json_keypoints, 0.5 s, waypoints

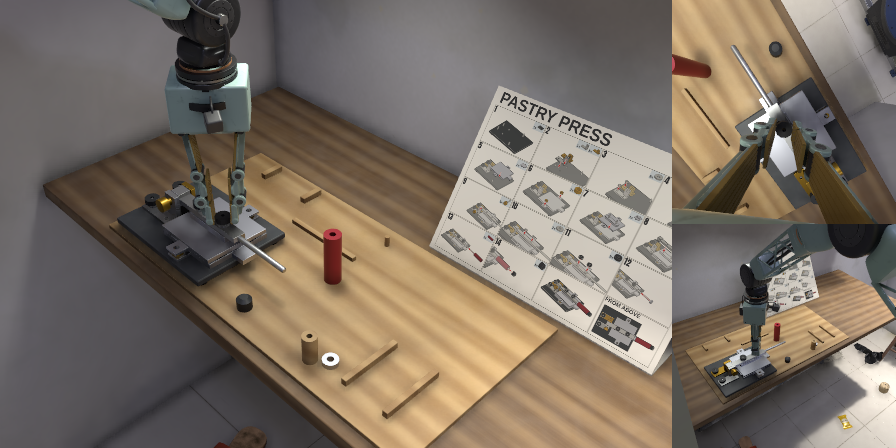R 972 0 107, 0 0 -100, -75 66 0, 27. Base. Camera 382 -864 844, 56 57 -60, 71 -70 0
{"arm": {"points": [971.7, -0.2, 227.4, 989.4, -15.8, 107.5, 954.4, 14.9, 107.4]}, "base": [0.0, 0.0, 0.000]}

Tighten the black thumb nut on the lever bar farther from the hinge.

{"arm": {"points": [971.7, -0.6, 227.9, 987.7, -27.1, 107.9, 956.2, 25.9, 107.9]}, "base": [0.0, 0.3, 0.000]}
